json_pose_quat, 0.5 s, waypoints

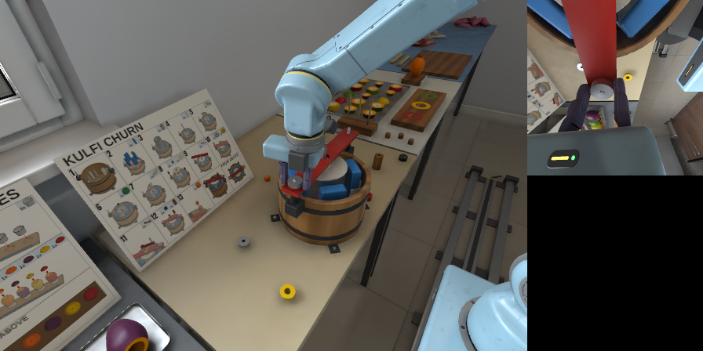R 468 16 198, 0 0 -100, -98 -21 0, 36. Base. Camera 243 393 564, 52 -59 -62, -78 -62 -6
{"arm": {"position": [0.468, 0.016, 0.198], "rotation": [0.001, 0.777, -0.630, -0.001], "gripper": 0.036}, "base": [0.000, 0.000, 0.000]}

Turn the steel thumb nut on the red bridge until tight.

{"arm": {"position": [0.473, 0.012, 0.199], "rotation": [0.001, 0.876, -0.482, -0.001], "gripper": 0.019}}
